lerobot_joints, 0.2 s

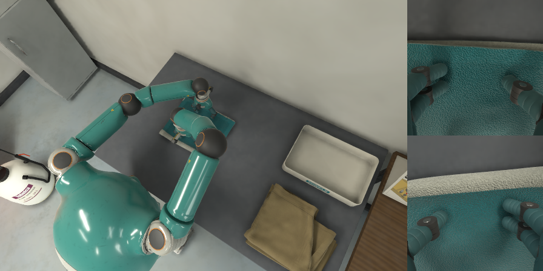R joints 143 35 -122 101 119 -50 -15, 463 -13 28, 0 0 -100, 2 100 0, 65, tips 0 -42 145, 12 40 146, -12 40 146. L joints 111 22 -73 47 -93 89 -42, 620 -9 26, -1 0 -100, -1 -100 0, 64, tips 0 41 145, 12 -40 146, -12 -40 146. Torso joints 392. Base. Camera 164 -422 1170, 28 28 -92, 53 -84 -10
{"right_j1.pos": 142.6, "right_j2.pos": 34.8, "right_j3.pos": -122.4, "right_j4.pos": 100.5, "right_j5.pos": 119.3, "right_j6.pos": -49.8, "right_j7.pos": -14.7, "right_grip.pos": 51, "right_thumb_x.pos": 0.0, "right_thumb_y.pos": -41.6, "right_thumb_z.pos": 145.2, "right_index_x.pos": 11.5, "right_index_y.pos": 40.2, "right_index_z.pos": 146.3, "right_middle_x.pos": -11.5, "right_middle_y.pos": 40.2, "right_middle_z.pos": 146.4, "left_j1.pos": 111.2, "left_j2.pos": 21.5, "left_j3.pos": -73.2, "left_j4.pos": 46.9, "left_j5.pos": -93.2, "left_j6.pos": 88.6, "left_j7.pos": -41.7, "left_grip.pos": 51, "left_thumb_x.pos": 0.0, "left_thumb_y.pos": 41.2, "left_thumb_z.pos": 145.4, "left_index_x.pos": 11.5, "left_index_y.pos": -40.2, "left_index_z.pos": 146.2, "left_middle_x.pos": -11.5, "left_middle_y.pos": -40.1, "left_middle_z.pos": 146.5, "t1.pos": 392.0, "forward.pos": 0.0, "left.pos": 0.0, "turn_left.pos": 0.0}

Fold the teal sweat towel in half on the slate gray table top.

{"right_j1.pos": 141.9, "right_j2.pos": 34.4, "right_j3.pos": -122.6, "right_j4.pos": 100.3, "right_j5.pos": 118.6, "right_j6.pos": -49.2, "right_j7.pos": -14.2, "right_grip.pos": 52, "right_thumb_x.pos": 0.0, "right_thumb_y.pos": -41.9, "right_thumb_z.pos": 145.2, "right_index_x.pos": 11.5, "right_index_y.pos": 40.5, "right_index_z.pos": 146.3, "right_middle_x.pos": -11.5, "right_middle_y.pos": 40.6, "right_middle_z.pos": 146.4, "left_j1.pos": 110.6, "left_j2.pos": 21.3, "left_j3.pos": -73.4, "left_j4.pos": 46.6, "left_j5.pos": -93.4, "left_j6.pos": 87.9, "left_j7.pos": -41.9, "left_grip.pos": 51, "left_thumb_x.pos": 0.0, "left_thumb_y.pos": 41.7, "left_thumb_z.pos": 145.4, "left_index_x.pos": 11.5, "left_index_y.pos": -40.6, "left_index_z.pos": 146.2, "left_middle_x.pos": -11.5, "left_middle_y.pos": -40.6, "left_middle_z.pos": 146.5, "t1.pos": 392.0, "forward.pos": -0.2, "left.pos": 0.0, "turn_left.pos": 0.0}
